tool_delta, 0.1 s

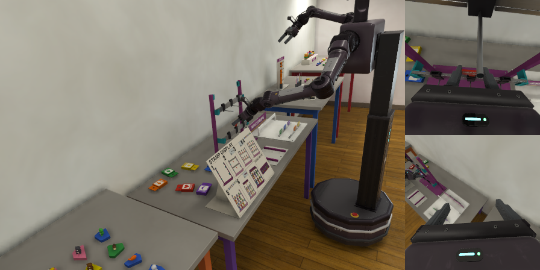R 598 219 2195, -74 66 -7, -13 -4 99, 110. L 143 612 1597, -65 62 43, 56 0 83, 48. Base. Camera 800, -4 39 92, 99 11 0

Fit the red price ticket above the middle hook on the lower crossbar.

R500500500 L497500502500501501499 B500500500
